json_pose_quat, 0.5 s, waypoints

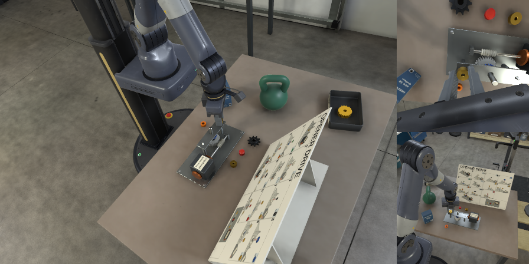R 406 -152 816, 0 0 -100, 31 -95 0, 22. Base. Camera 754 -677 1541, -42 48 -77, 86 48 -17
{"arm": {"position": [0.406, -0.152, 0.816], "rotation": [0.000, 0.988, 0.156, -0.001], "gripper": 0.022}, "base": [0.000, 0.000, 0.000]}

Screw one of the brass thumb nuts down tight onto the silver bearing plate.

{"arm": {"position": [0.406, -0.153, 0.816], "rotation": [0.004, 0.996, -0.091, 0.002], "gripper": 0.037}}
